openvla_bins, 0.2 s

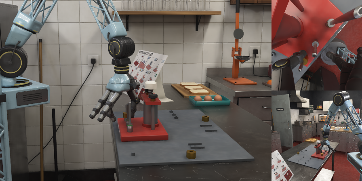R -56 101 1454, 0 98 20, -78 13 -61, 66, tips 0 -47 176, 30 125 156, 0 42 178, -30 125 157. Base. Camera 465, 0 -98 -20

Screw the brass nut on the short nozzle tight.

137 126 140 128 128 128 103 128 128 128 128 128 128 128 128 128 128 128 128 128 128 128
